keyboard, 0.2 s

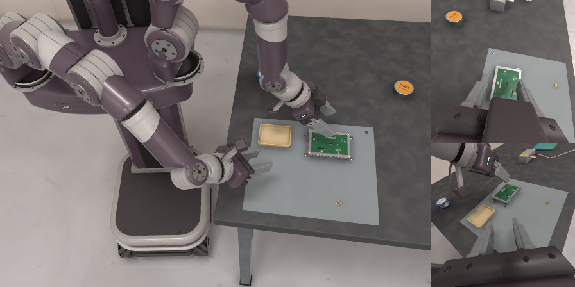R 54 900 545, 72 53 45, 54 -2 -84, 40. L 240 909 661, 67 73 -10, -15 0 -99, 60. Camera 999, -5 83 55, 100 6 0

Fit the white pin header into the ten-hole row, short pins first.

L> a5 r8 w2
